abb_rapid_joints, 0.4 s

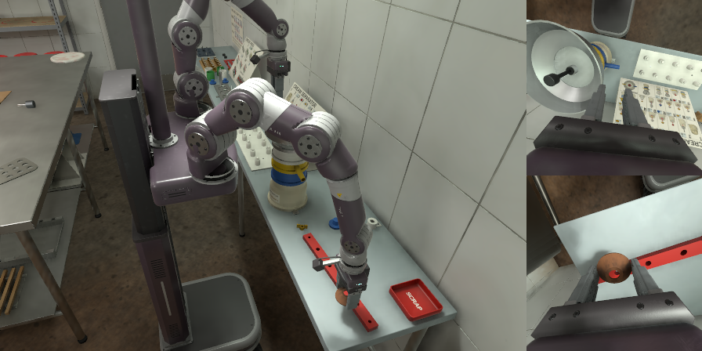R joints 44 47 46 67 3 18 -42, 359 -472 873, 5 -2 -100, 8 100 -1, 58. L joints 3 0 17 113 7 50 -8, 370 182 1204, 1 -10 -100, 1 100 -10, 32. Torso joints 851. Base. Camera -42 -945 1688, 25 77 -58, 95 -30 1
T_ROB_R: MoveAbsJ [44.0,47.3,45.8,66.5,3.5,17.8,-42.5], vmax, fine, tool0;
T_ROB_R: g_MoveTo 58.4;
T_ROB_L: MoveAbsJ [3.0,-0.3,17.4,113.2,7.3,49.8,-8.0], vmax, fine, tool0;
T_ROB_L: g_MoveTo 32.2;
Set_torso [851.2];
Set_base [0.0,0.0,0.0];

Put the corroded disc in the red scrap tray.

T_ROB_R: MoveAbsJ [38.5,54.6,38.5,57.2,7.9,19.1,-28.6], vmax, fine, tool0;
T_ROB_R: g_MoveTo 49.5;
T_ROB_L: MoveAbsJ [18.3,-2.6,18.7,116.3,2.2,47.9,-20.1], vmax, fine, tool0;
Set_base [-0.1,0.0,0.0];
